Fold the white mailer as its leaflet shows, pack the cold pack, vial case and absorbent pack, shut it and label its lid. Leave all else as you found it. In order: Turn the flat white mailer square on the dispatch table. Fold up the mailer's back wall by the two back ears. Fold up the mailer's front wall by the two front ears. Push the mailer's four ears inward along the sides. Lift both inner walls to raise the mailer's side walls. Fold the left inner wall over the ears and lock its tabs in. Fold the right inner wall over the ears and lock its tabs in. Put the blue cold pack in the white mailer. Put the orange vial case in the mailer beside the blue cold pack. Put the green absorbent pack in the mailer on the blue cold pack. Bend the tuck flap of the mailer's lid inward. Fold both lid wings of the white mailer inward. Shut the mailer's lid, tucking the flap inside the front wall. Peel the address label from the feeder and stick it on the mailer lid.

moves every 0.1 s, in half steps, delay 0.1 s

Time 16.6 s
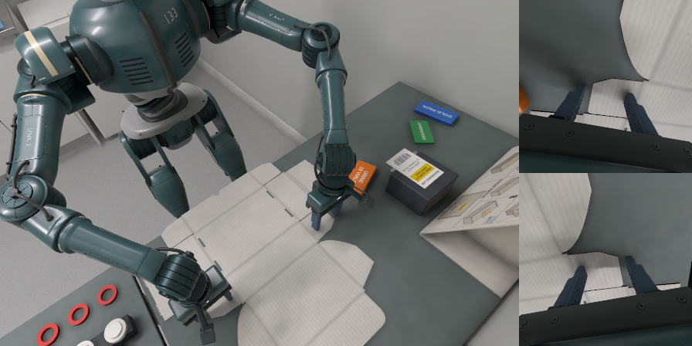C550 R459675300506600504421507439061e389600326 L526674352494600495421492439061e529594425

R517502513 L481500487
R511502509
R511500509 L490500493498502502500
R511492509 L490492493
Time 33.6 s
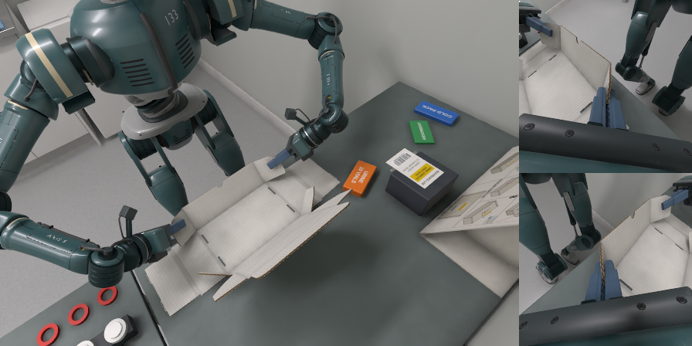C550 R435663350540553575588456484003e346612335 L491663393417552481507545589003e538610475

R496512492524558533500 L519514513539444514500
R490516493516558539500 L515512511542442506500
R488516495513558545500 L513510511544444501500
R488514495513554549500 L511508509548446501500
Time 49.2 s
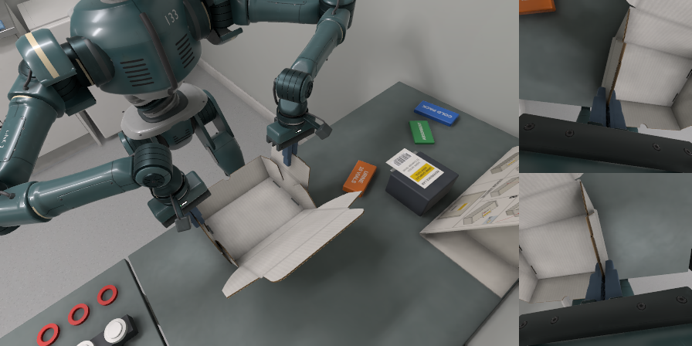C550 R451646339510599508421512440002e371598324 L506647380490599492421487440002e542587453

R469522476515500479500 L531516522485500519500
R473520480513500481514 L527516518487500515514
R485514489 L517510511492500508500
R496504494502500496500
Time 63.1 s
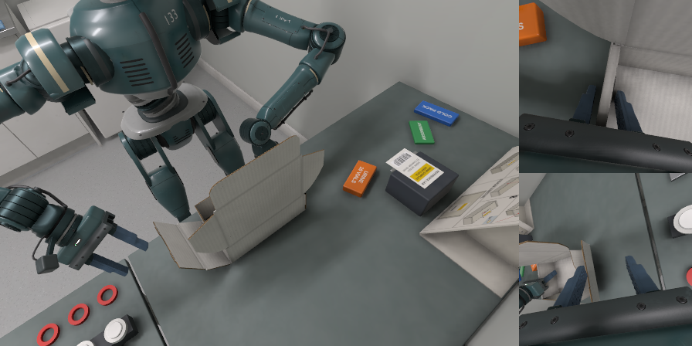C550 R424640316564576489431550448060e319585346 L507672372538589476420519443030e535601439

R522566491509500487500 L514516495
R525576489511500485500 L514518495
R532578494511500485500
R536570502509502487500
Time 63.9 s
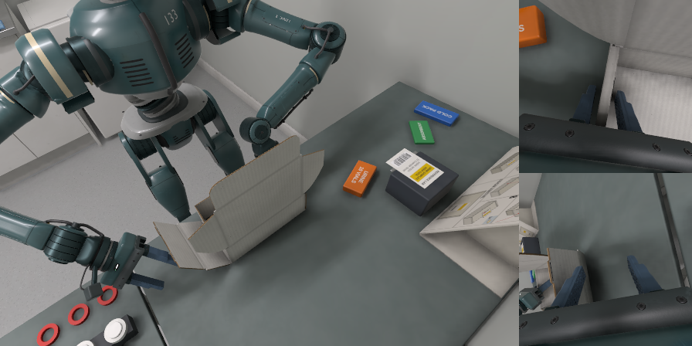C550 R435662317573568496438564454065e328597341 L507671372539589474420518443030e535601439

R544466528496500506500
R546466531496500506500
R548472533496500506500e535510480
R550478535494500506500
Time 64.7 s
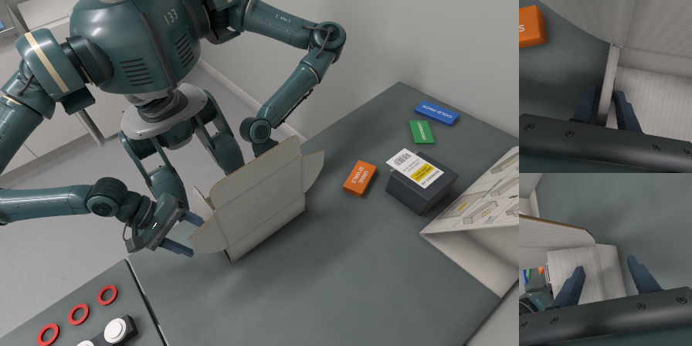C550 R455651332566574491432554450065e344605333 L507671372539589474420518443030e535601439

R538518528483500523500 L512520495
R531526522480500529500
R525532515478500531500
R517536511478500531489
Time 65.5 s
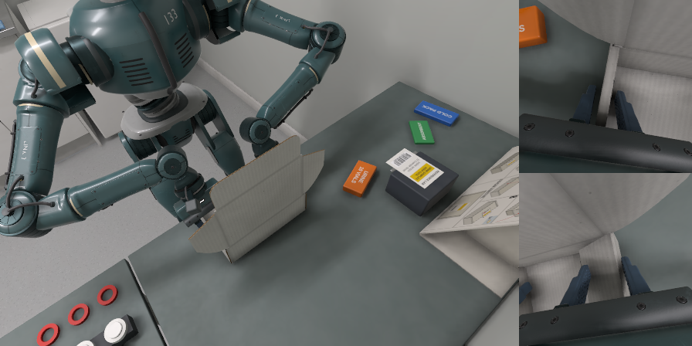C550 R464661338534587465419508441045e376614329 L508671372539588474420518443030e535601439

R498542498
R496524498504498502481
R494518498
R492516496502500500490
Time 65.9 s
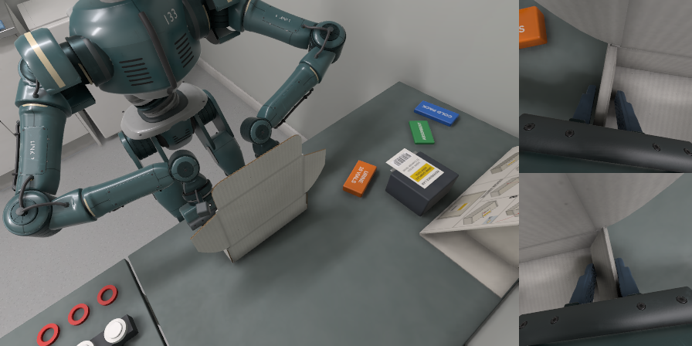C550 R463667337528588461420500441027e379614330 L508671372539588474420518443030e536601439

R492516496500500502490
R492516496500502504490
R494514496502502504490
R496512498502502502492
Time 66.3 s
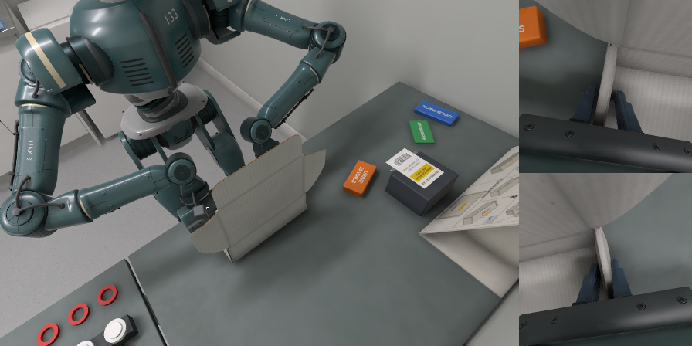C550 R462667337529588462420500440017e377615330 L508671372539589474420518443030e536601439

R496510500500500502493
R498510500500500504493
R498510500500500504494
R498510500500500502494
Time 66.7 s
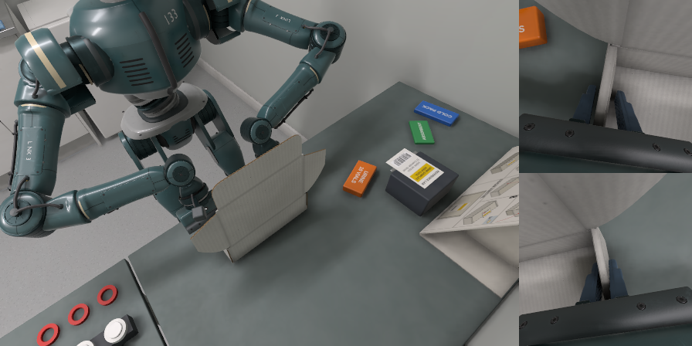C550 R462668336529588462420501440012e376615330 L508671372539588474420518443030e536601439

R498510500500502502494
hold
R500508502
R500508502500500504500
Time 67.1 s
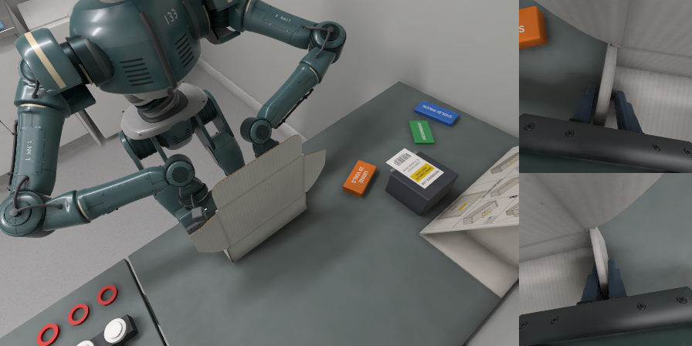C550 R461668336529588462420501440010e376615330 L508671372539588474420518443030e536601439

hold
hold
hold
hold
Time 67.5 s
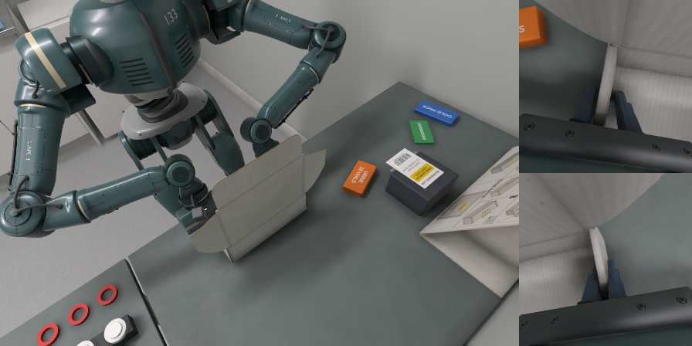C550 R461668336529588462420501440009e376615330 L508671372539588474420518443030e536601439

hold
hold
hold
R500514502498502506500
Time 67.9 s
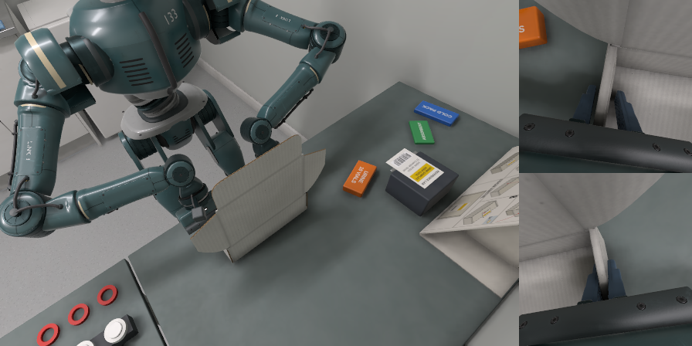C550 R461668336529588462420500440009e376615330 L508671372539588474420518443030e536601439

R500520500495502512500
R498526500491502517500
R496530500489502517500
R496534498491502517495
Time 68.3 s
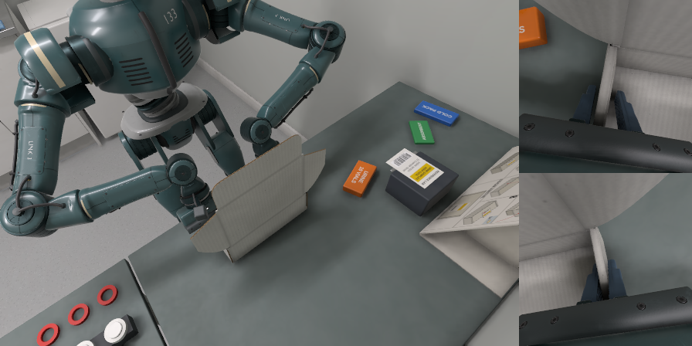C550 R461668336526588460420496440011e378615330 L508671372539588474420518443030e535601439

R496536498491502517505
hold
R500522496494502508500
R500524496494502506500
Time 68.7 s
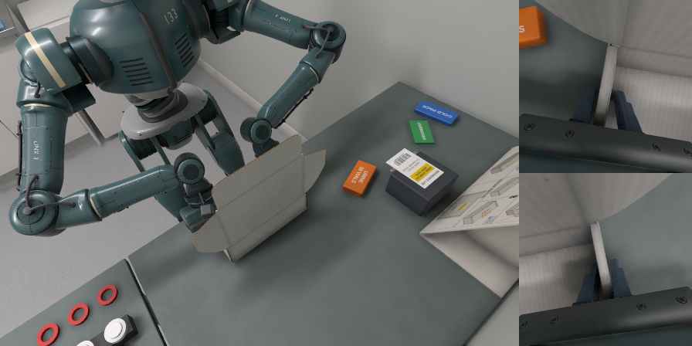C550 R460670336520588456421488441018e381615330 L508671372539588474420518443030e535601439

R500528496492502506500
R498532494490502509500
R498534494490502509497
R498534494
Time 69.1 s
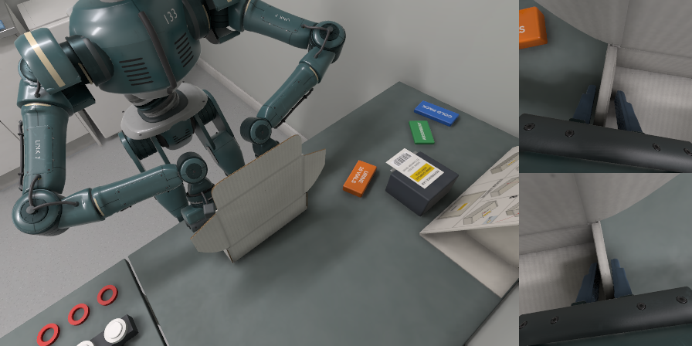C550 R460670336516587454422484440020e383615330 L508671372539588474420518443030e535601439

R498534494494504504500
R498534494494504504500
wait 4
R498538494
R496542492494504504490
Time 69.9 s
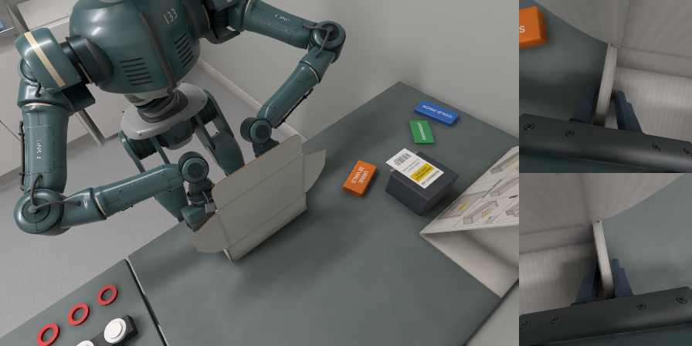C550 R460670336516587454422482440020e384615330 L508671372539588474420518443030e535601439

hold
R496542492
hold
R496542492
hold
R496542492492502506505
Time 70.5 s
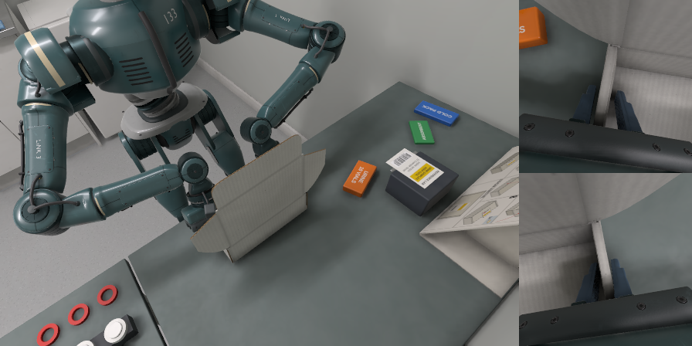C550 R460671336516588454421483440019e383615330 L508671372539588474420518443030e535601439

hold
R496542492492502506511
hold
hold
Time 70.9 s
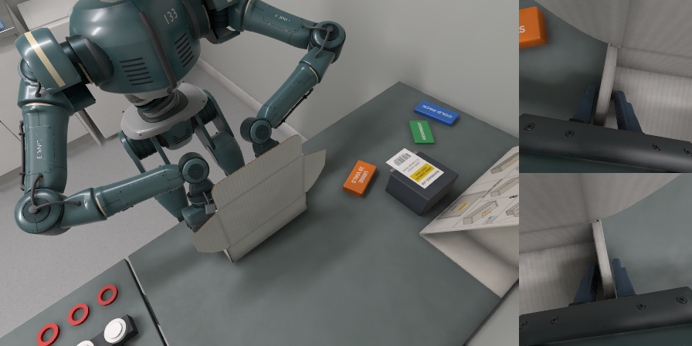C550 R460671336514588455422482440028e384616331 L508671372539588474420518443030e535601439

hold
hold
hold
hold
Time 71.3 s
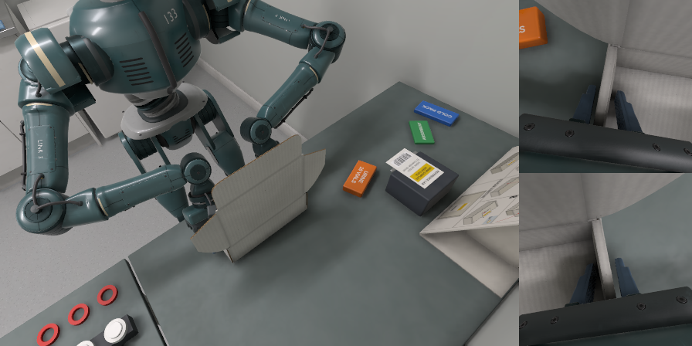C550 R459672336512589455422480440030e385615331 L508671372539588474420518443030e535601439

hold
R502504492490502497506 L508490498496498494506
R502470492492500496500 L508456498
R502420494492498494500 L508408498494498496500e514450507
R496384498496492496497 L504382508496500498540
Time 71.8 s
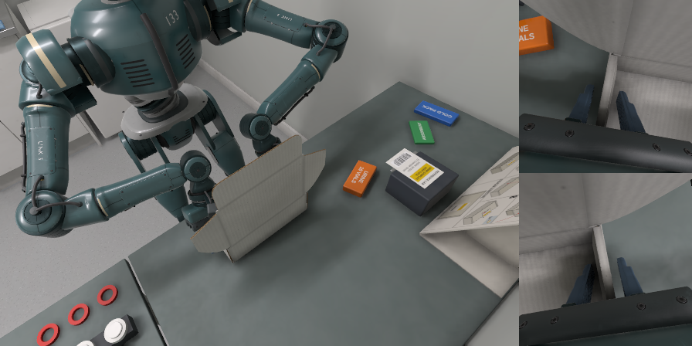C550 R460667335512588454423480440036e385615330 L509665371540588474421519442036e536599439

R486376499502480502500 L514394541500498504540
R472382494508466506500e452428473 L530424576506496508533
R455386493515452509500 L548450599507494510500
R442390493519440513500 L562470605509494512500
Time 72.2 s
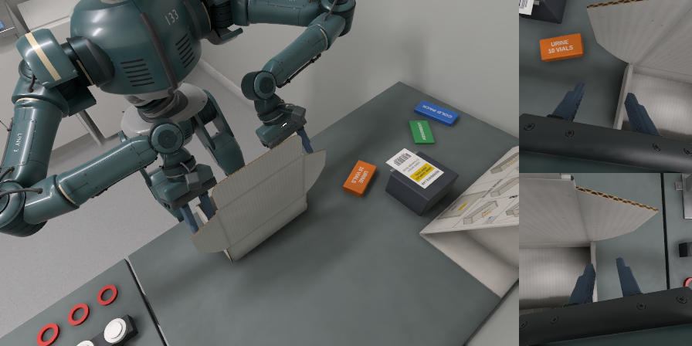C550 R455641334519590460436480426033e380602325 L513644382537589475421517441067e541587449

R431400492519434515500 L582490597509494514500
R419410489519430515500 L597504585509494516500
R401432482517430519500 L605516576509494516500
R386456477513430521500 L608522568507494514500
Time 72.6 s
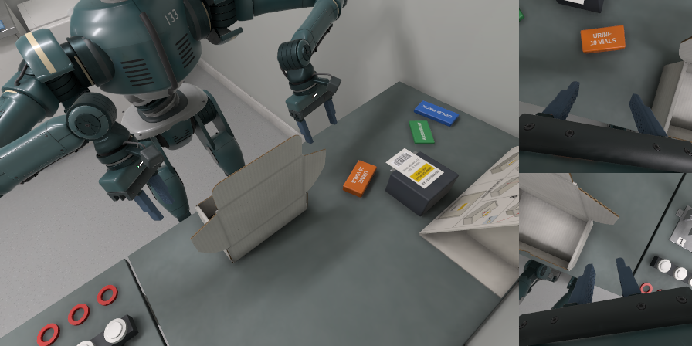C550 R440619332523596482480487403033e360589324 L532642402528594483422512438078e544584479

R378484473511430523500 L610524566507494512500
R374504473509432523500 L610524566507494512500
R378526473507438522500 L610522566507494512500
R388540472503444520500 L610522566509494512500e492492527
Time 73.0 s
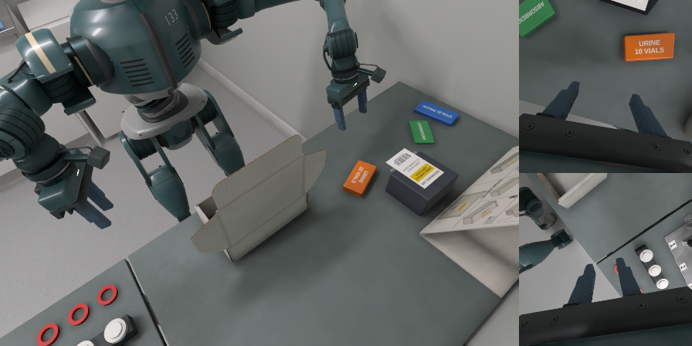C550 R414617326511599497531494405033e338584332 L555647416519597488424507435078e539584496

R413546477501454518500 L610522566509494512500
R439542483501466514500 L610522564507494512500
R469526492500480508500 L610524566507494514500
L608522564507496514500
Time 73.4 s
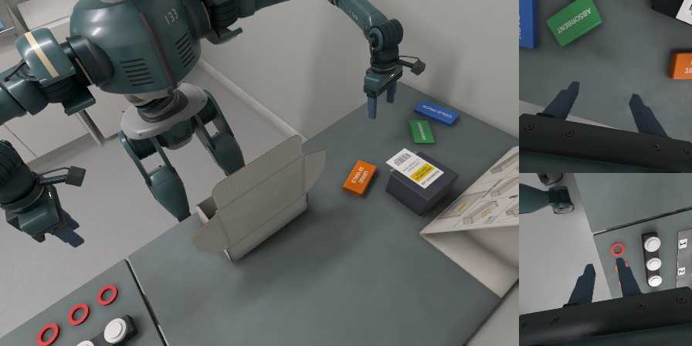C550 R397625322500600501558500419033e325583341 L579652430510599494427503432078e538583500

L602520560507496512500
R500500500 L591518555507496510500
L568514540506496506500
L544510526504498504500
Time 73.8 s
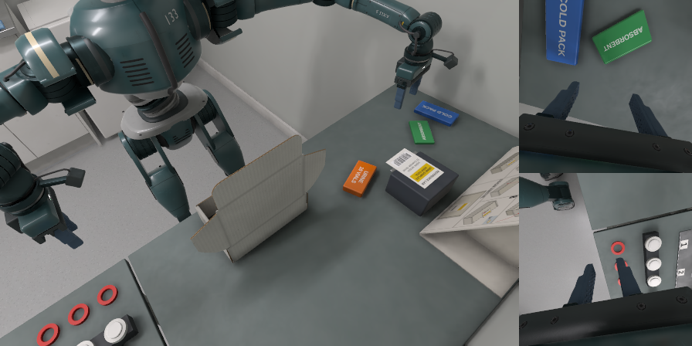C550 R396626322500600500560500420033e325583341 L599655443501600498429499429078e541585491

L521504511
hold
hold
hold
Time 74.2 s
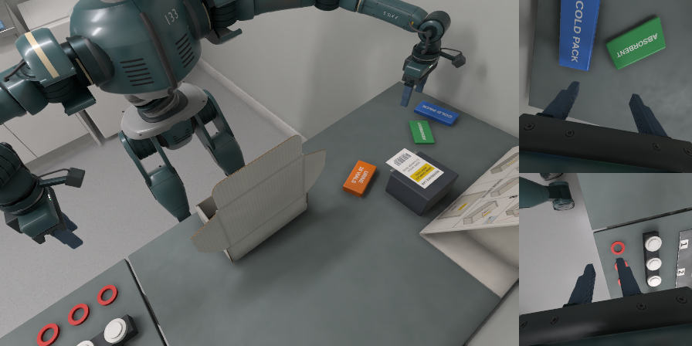C550 R396626322500600500560500420033e325583341 L603656445499600499429499429078e542587487

L500502500
hold
R498500502 L500502500
L502502500
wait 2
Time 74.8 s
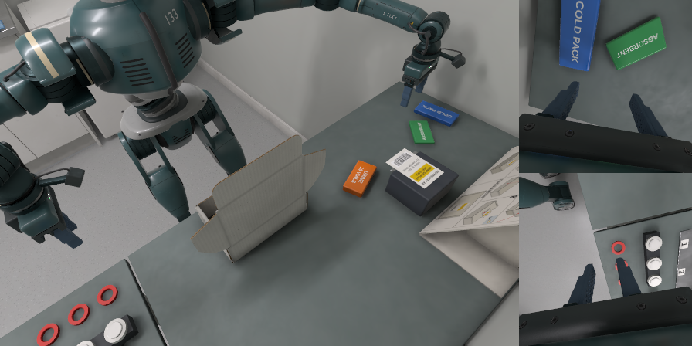C550 R396626322500600500560500420033e324583341 L603656445500600500429500429078e542587486

hold
B502502500
B507509500
L500502500 B515517500
B523524500
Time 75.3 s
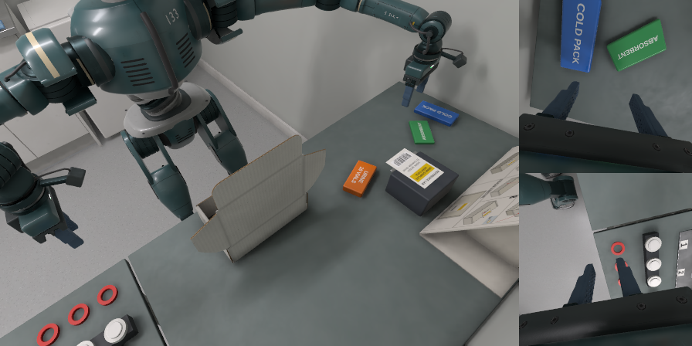C550 R397626322500600500559500420033e326583341 L605656445500600500429500429078e544587486

B528528500
B529530500
B526528500
B522523500
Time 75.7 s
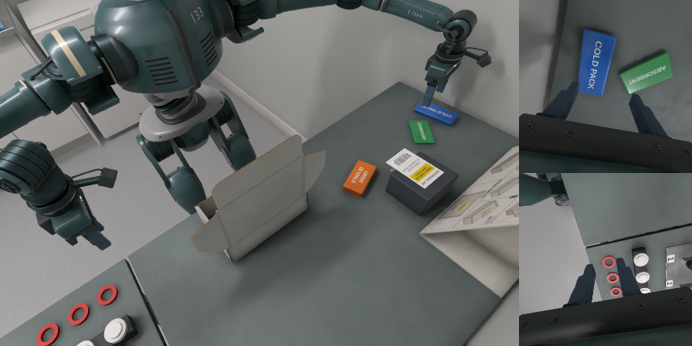C550 R414626320500600500560500420033e342583340 L621657443500600500429500429078e560587485

B515515500
B506507500
hold
hold
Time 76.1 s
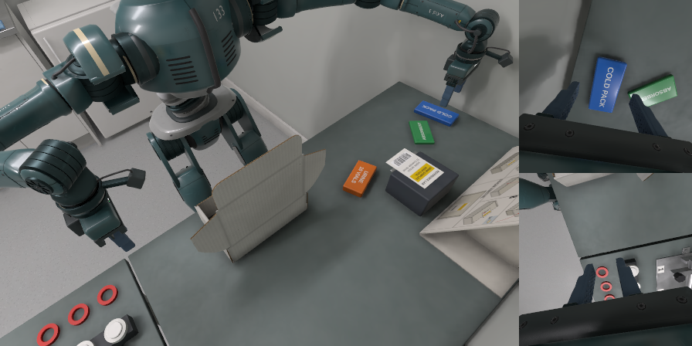C550 R424626319500600500560501420033e352583339 L631657442499600500429499429078e570587484

hold
hold
hold
hold
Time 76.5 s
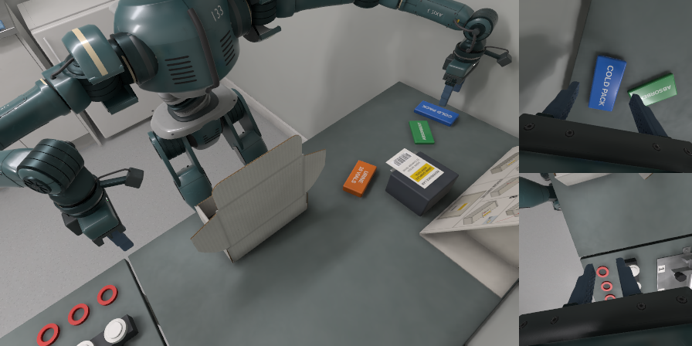C550 R423626320500600500560500420033e351583339 L630657442500600500429499429078e569587484

L498528496
L498554494500498500500
L498562494
L500556498
